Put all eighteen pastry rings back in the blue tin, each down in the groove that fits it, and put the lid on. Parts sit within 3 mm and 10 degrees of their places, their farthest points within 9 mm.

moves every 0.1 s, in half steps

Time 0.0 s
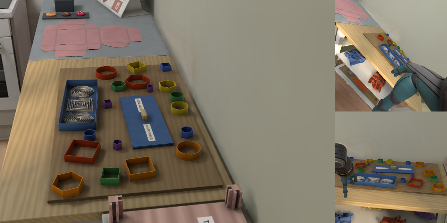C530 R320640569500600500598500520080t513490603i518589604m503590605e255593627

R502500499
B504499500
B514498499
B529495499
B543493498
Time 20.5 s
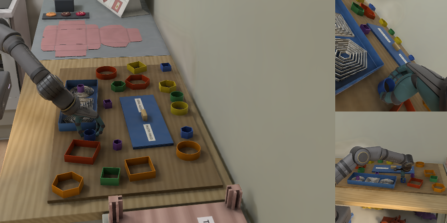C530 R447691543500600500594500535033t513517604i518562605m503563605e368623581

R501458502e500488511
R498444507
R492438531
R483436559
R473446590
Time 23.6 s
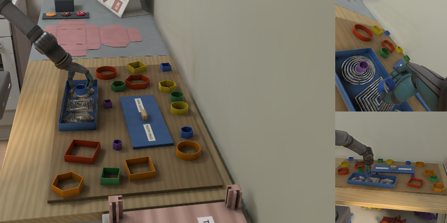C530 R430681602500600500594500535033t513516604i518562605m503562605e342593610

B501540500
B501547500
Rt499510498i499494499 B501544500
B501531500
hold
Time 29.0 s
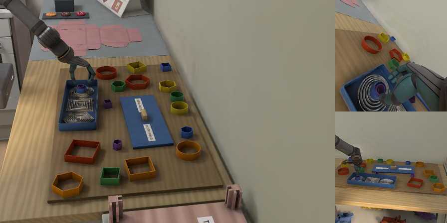C530 R428683621500600501594500534038t513514604i518565605m503565605e341594629

R539490465500526500500t500505500i500497500m500499500
R542488464500538500500t501515498i500491499m500496500
R542488464500544500500t500502500i500498500m500499500
R540490464500548500500t500497500i500501500
R539490465499550498500
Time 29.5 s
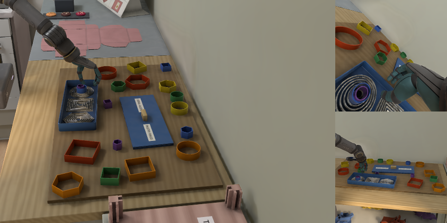C530 R436680613499600502600500506031t513518604i518561605m503563605e345596630

R535490468499550498500
R532490472498550501500
R531490474498550501500
R531492474498550501500
R529494475500550500500
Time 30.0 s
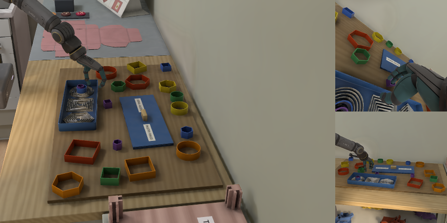C530 R443679607500600501596501471035t513516604i518563605m503563605e350598636

R527494475500552500500
R527494475500552500500
R528492477497552499500
R526494478497550499500
R526496478497550499500
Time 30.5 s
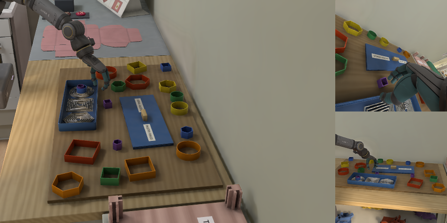C530 R448678603500600501579500439035t513516604i518563605m503563605e358604646

R524498479500550500500
R524500479500550500500
R524502479500550500500
R522506479498548501500
R521510482498546501500
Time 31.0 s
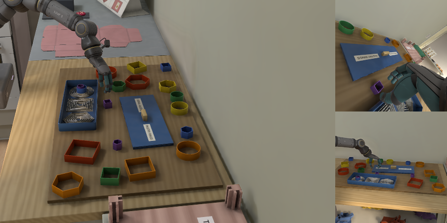C530 R453678598500600500553501415035t513516604i518563605m503563605e367614652

R517514483498540501500
R514516486500530500500
R509518490500520500500
R504514494
hold
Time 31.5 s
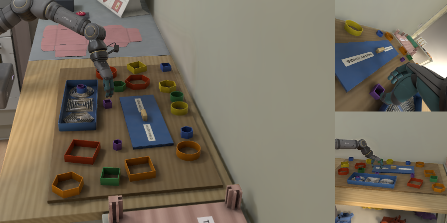C530 R456681596500600500537500407035t513516604i518563605m503563605e373622652

hold
R500500500
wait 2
R500508500
R500516500
R500530500
R500538500
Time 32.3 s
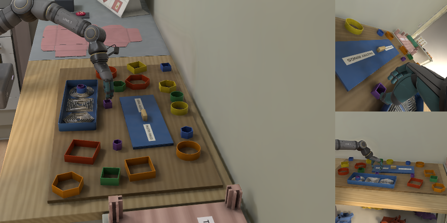C530 R456683596500600500537500407035t513516604i518563605m503563605e373623653

R500540500
R500536500
R500530500
R500524500
R500516500
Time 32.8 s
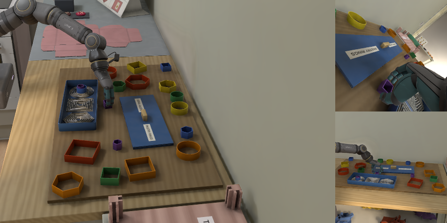C530 R456691596500600500537500407035t513516604i518563605m503563605e375626653

hold
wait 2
Rt500502500i500498500m500498500
Rt500504500i500496500m500496500
Rm500496500
Rt500504500i500496500m500496500
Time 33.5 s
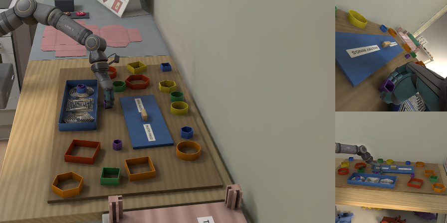C530 R456692597500600500537500407030t513518604i518560605m503561605e375626653

Rt500504500i500496500m500496500
Rm500496500
Rt500498500i500496500m500496500
Rt500501500i500499500m501500500
Rt500506499i500498500m500500499
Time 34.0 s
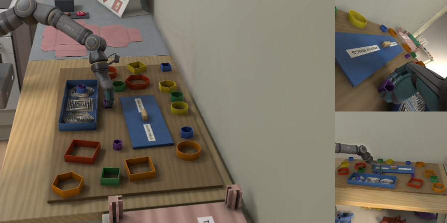C530 R456692597500600500537500407025t513519604i518556605m503556605e375626653

Rt501512498i500497499m500499499
R499498498i500495498m500498499
R499488498t501511498i500493498m500496499
R499476498m500495499e493494505
R498458501e493488505
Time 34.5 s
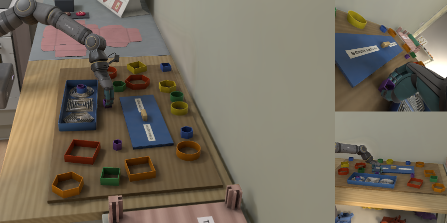C530 R456690596500600500537500407022t513522604i518556605m503557605e375626653

R494446500500502500500
R472436499500508500500
R446434496500516500500
R414448497500524500500
R392468496500530500500
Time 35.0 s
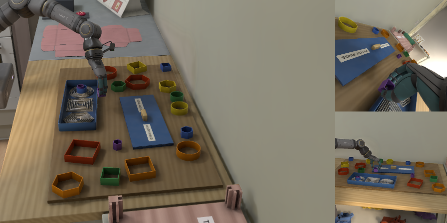C530 R449678596500600500531500405022t513522604i518556605m503556605e369619657

R390498496501532502500
R403520496501528502500
R434532498501520502500
R461532499
R485522499
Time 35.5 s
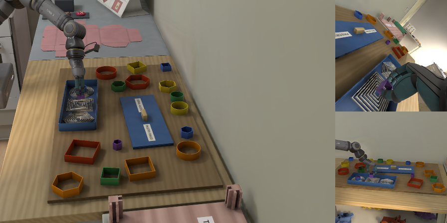C530 R431681596500600501514500401022t513522604i518556605m503556605e361614663

R495512498
hold
hold
hold
R502496499499502503500
R503492501498502505500
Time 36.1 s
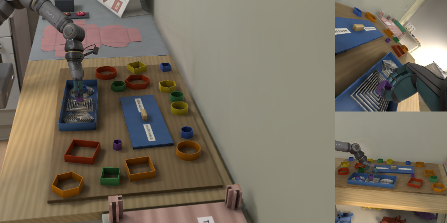C530 R430683596500600500514500401022t513522605i518556605m503556605e362614664

R504488501493502509500
R504488501490502514500
R504492501489504517500
R504496501490504519500
R504500501490504514500
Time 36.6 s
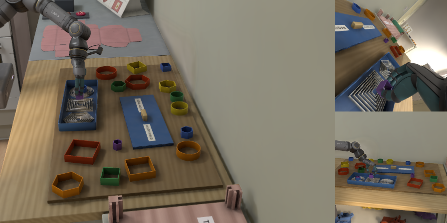C530 R431681596490599495511496401022t513522605i518556605m503556605e364618665

R502500499493502511500
hold
hold
hold
hold
R502504499
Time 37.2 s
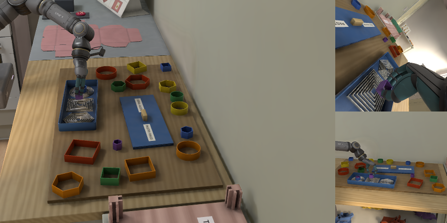C530 R431681596486599492511493401022t513522604i518556605m503556605e366620665

R502508499501498502500
R501512497
R499514498
R499514498503500501500
R500514500
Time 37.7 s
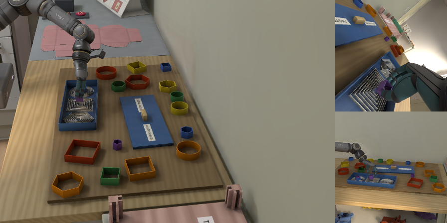C530 R431683596485598492512494401022t513522604i518556605m503556605e366621665

R500514500
R500514500
R499514498
R501514497
R501514497
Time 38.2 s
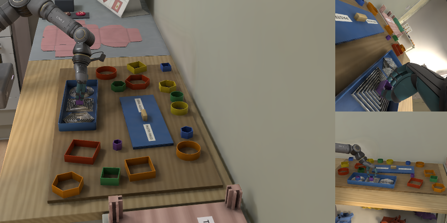C530 R431686596484599493512495401022t513522604i518556605m503556605e367622665

R500514500
R500514500
R500512500
R502510499
hold
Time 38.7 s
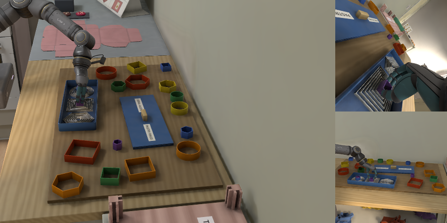C530 R431689596484598493512494401022t513522604i518556605m503556605e368623665

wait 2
Rt501506499i499497500m500499500
R499498498t501500500i500499500m500499500
Rt500499500i500501500m500501500
R499498498t500498500i500502500m500502500
R500496500t500498500i500503500m500503500
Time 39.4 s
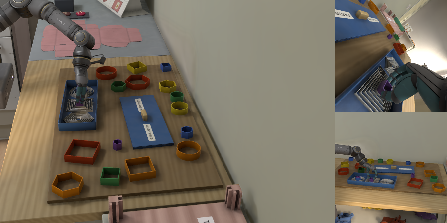C530 R431689596484599493512495401026t513519605i518558605m503558605e368623665

Rt500497500i500503500m500503500
R500492500t500496500i500504500m500504500
R500486500t500497500m500504500
R501476497
R501466497
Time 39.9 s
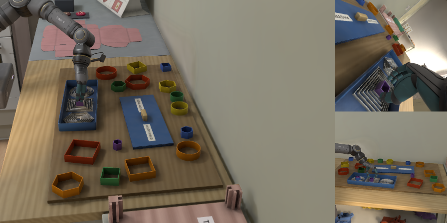C530 R431686596485599493512494401034t513516605i518562605m503563605e367622665

R499466498
R500470500
R500482500
hold
hold
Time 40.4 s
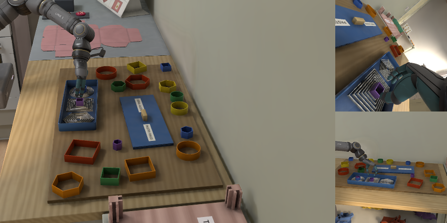C530 R431682596484599493512495401034t513516605i518562605m503563605e366620664

hold
Ri500501500
Rt513505500i500509500m500504501
Rt534523493i502529496m500517502
Rt544541480i503545487m500546495
Rt532554467i504545480m500558483
Rt507554461i503532479m501547480
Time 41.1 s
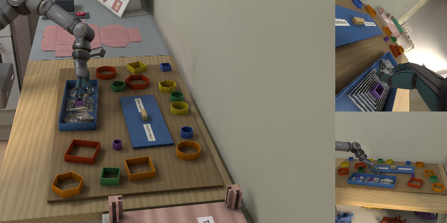C530 R431682596484599493512495401041t557549590i521604596m503603604e366620664

Rt491538472m501520487
Rt488519486i501507492m501508493
Rt491507497m500504495
Rt495502501i499495506m500493505
Ri498494508m500494506
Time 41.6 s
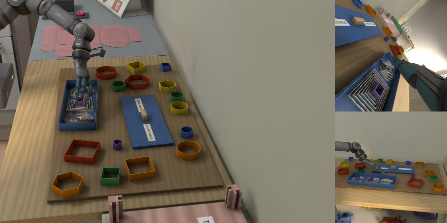C530 R431682596484599493512495401024t549586563i522619582m504627589e366620664

Ri497494508m500495504
Ri497481513m500494504
Ri499481513m500495503
Ri499480512m500494503
Ri499479508
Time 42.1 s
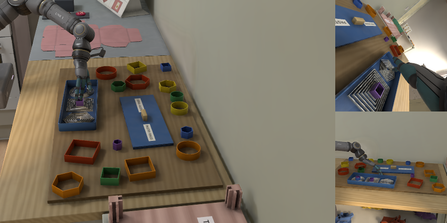C530 R431682596484599493512495401006t547587564i519595602m504616597e366620664

Ri499482505
hold
hold
R504498511
R509500524499498498500
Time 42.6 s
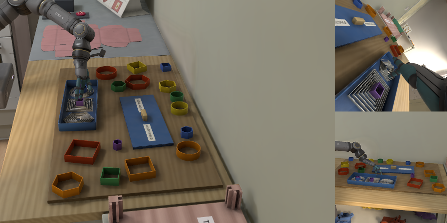C530 R431682596484599493512495401000t547587564i518573608m504614597e366620664

R520498550499492496500
R528498573498486494500
R536496595497474492500
R538496607498464488500e459498546
R538496607497458486500
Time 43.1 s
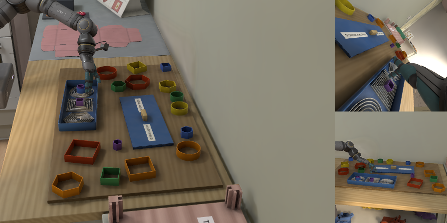C530 R437681611490599490523492403000t547587564i518573608m504614597e362620670

R536496602498454484500
R533496592497454484500
R530494585497454484500
R528494579497454484500
R527496575498454484500
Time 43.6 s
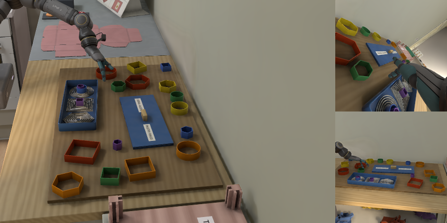C530 R444680630505599486552486416000t547587564i518573608m504614597e352618677

R525496572498454484500
R523496570497454484500
R524496568497454484500
R523498566497454484500
R523498564497454484500
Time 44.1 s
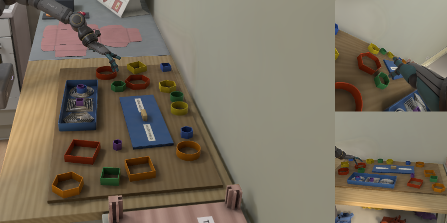C530 R450680645520597488575477438000t547587564i518574608m504614597e346615679

R522498562498454484500
R521498560498454484500
R521500558498454484500
R522500556497454484500
R521500554497454484500
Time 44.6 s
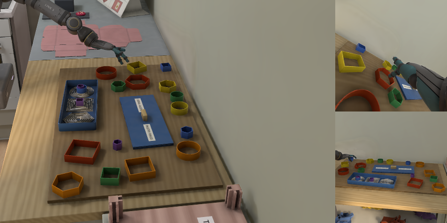C530 R455679658534594495587466465000t547587564i518574608m504614597e344612677

R521502554497454484500
R521504552498454484500
R521506552497454486500
R520508550497454486500
R517510547497458486500
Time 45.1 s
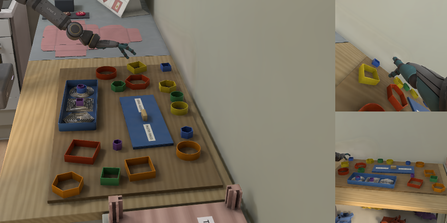C530 R459680670544590505590456496000t547587564i518574608m504614597e348609670

R514514540500462487500
R511518530500472489500
R509520518500480494500
R505516509
hold
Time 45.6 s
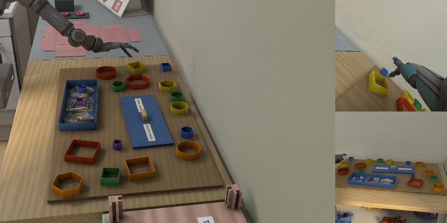C530 R462683676548587513586450514000t547587564i518574608m504614597e354610668

hold
R499500498
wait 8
Ri500510497
Ri501500500
Ri500498500
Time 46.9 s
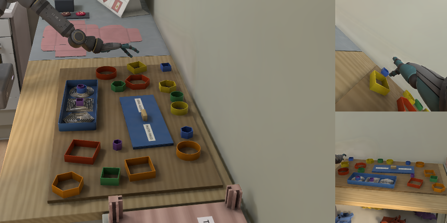C530 R461684676548587514586450514000t547587564i518578607m504614597e354611668

hold
Ri500499500
hold
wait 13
Ri500510498
Ri500494500
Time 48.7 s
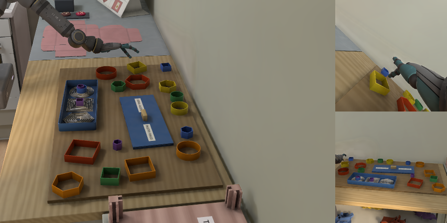C530 R461684676548587514586450514000t547587564i518574608m504614597e354611668

Ri500491500
hold
hold
hold
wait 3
R509506501
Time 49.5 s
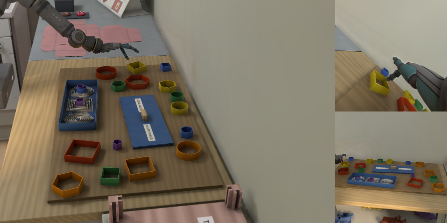C530 R461684676548587514586450514000t547587564i518560609m504614597e354611668

R516516503
R525526506
R528532507
R521534505
R511534500
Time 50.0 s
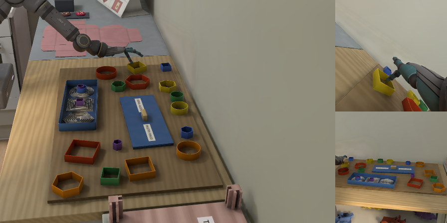C530 R466690677548587514586450514000t547587564i518560609m504614597e358615669

R499532498
R490526497
R477518495
R463508492
R456502490i501510500
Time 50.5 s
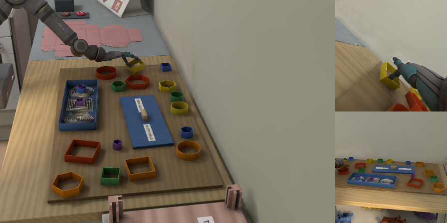C530 R462694677548586514585450514000t547587564i518561609m504614597e358617671

R452500490
R454500489e473482507
R454500491
R463500492
R475498494
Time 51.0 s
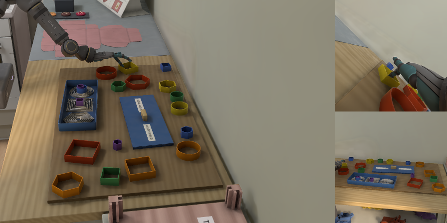C530 R453694675548586514585450514000t547587564i519571609m504614597e353613672

R490492495
R501480497
R504464499
R504448499
R500434500
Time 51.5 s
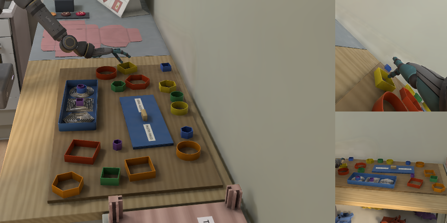C530 R453689675548586514586450514000t547587564i519571609m504614597e350610670

R500428500
R500436500
R501450497
R501470497
hold
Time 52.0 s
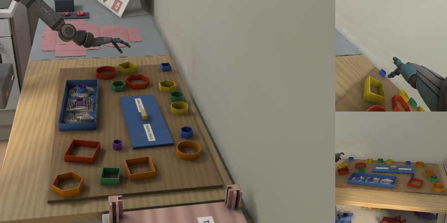C530 R452677675548587514586450514000t547587564i519571609m504614597e346603664

hold
hold
hold
R513500500
R529502503
R557504505
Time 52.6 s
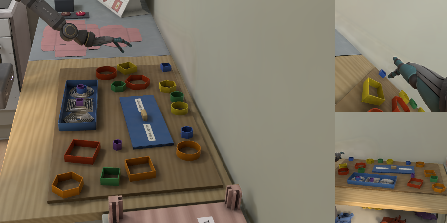C530 R455677675548586514585450514000t547587564i519571609m504614597e346604664

R582504509501500497500
R608502511501502497500
R625502513502502495500e583568500
R636502513502504495500e592580491
R637506515502502493500e595592481
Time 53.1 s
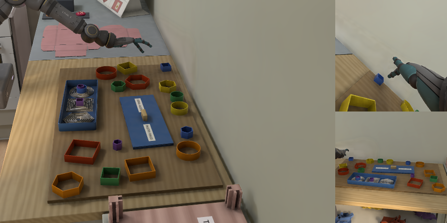C530 R478678678550586513585448513000t547587564i519571609m504614597e361614664

R626516515502502493500
R608526511502502493500
R574532506
R543530502501502497500
R519522500
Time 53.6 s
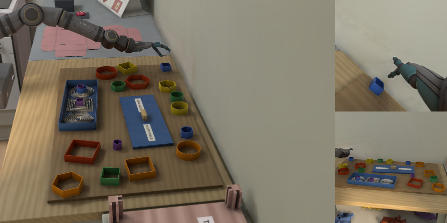C530 R496683680553584513583446511000t547587564i519571609m504614597e376632659

hold
hold
R500500500
hold
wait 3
R497498499
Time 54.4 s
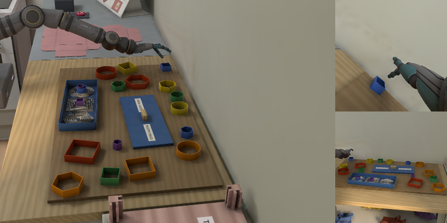C530 R496684680553584513583446511000t547587564i519571609m504614597e377634659

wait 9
Ri500510498
Ri500504499
Ri499502499
Ri500501500
hold
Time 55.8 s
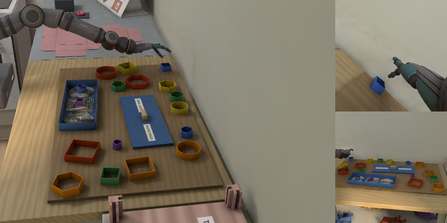C530 R496684680553584513583446511000t547587564i518571608m504614597e376634659

Ri500503499
Ri500500499
Ri500497500
Ri500493499
Ri499491499
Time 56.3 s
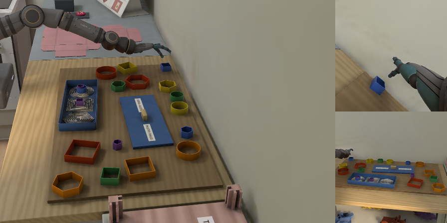C530 R496684680553584513583446511000t547587564i518571608m504614597e376634659

hold
Ri500493498
hold
hold
R508508499i500499500
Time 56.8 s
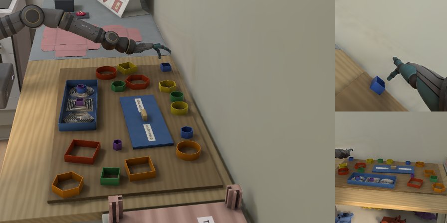C530 R496684680553584513583446511000t547587564i518560605m504614597e376634659

R518518502
R527532505
R530538506
R522538503
R513536500
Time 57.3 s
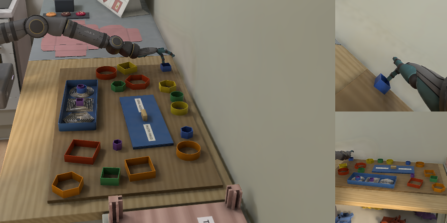C530 R501690681553584513583446511000t547587564i518560606m504614597e380643655

R499532498
R492528494
R479516488499500504500
R468506482499500509500
R458498479499500509500
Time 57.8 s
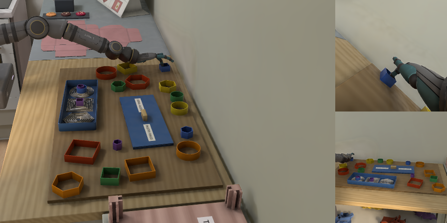C530 R499695679551585513584447511000t547587564i518560606m504614597e380643657

R454498478
R454498478
R455498476
R455498476
R455498474
